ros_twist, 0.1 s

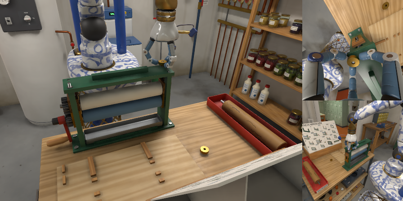R 396 175 241, 0 0 -100, 54 -84 0, 34, tips 0 -25 132, 22 13 132, -21 12 132. Base. Camera 987 -126 519, -77 34 -54, 39 92 2

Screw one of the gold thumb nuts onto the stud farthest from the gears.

twist: {linear: {x: 0.000, y: -0.007, z: -0.001}, angular: {x: 0.00, y: 0.00, z: 2.02}}
gripper: {position: 0.034}
thumb: {thumb_x: 0.000, thumb_y: 0.000, thumb_z: 0.000}
index: {index_x: 0.000, index_y: 0.000, index_z: 0.000}
middle: {middle_x: 0.000, middle_y: 0.000, middle_z: 0.000}
cmd_vel: {linear: {x: 0.000, y: 0.000}, angular: {z: 0.00}}
